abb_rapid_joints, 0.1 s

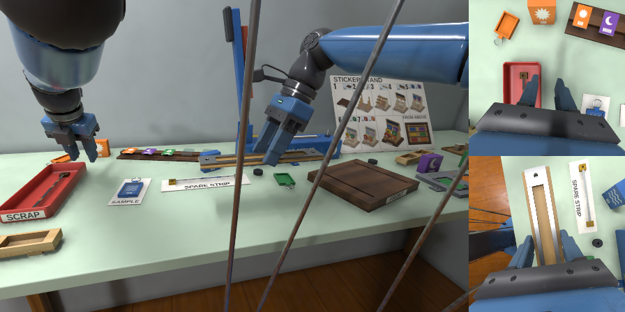R joints -24 -14 107 23 -83 113, 322 -13 124, 0 42 -91, 100 0 0, 53. L joints 26 9 72 11 -58 139, 534 400 68, 43 4 -90, -16 -98 -12, 34. Torso joints 845. Base. Camera -110 169 299, 90 -24 -37, -25 -97 3
T_ROB_R: MoveAbsJ [-24.2,-14.4,107.0,22.9,-82.5,113.1], vmax, fine, tool0;
T_ROB_R: g_MoveTo 52.8;
T_ROB_L: MoveAbsJ [26.2,8.7,72.4,10.8,-57.6,139.0], vmax, fine, tool0;
T_ROB_L: g_MoveTo 34.2;
Set_torso [845.0];
Set_base [0.0,0.0,0.0];

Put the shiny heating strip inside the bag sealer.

T_ROB_R: MoveAbsJ [-24.3,-14.4,107.1,22.9,-82.5,113.1], vmax, fine, tool0;
T_ROB_R: g_MoveTo 44.2;
T_ROB_L: MoveAbsJ [18.7,1.2,81.4,6.9,-57.9,135.8], vmax, fine, tool0;
T_ROB_L: g_MoveTo 38.2;
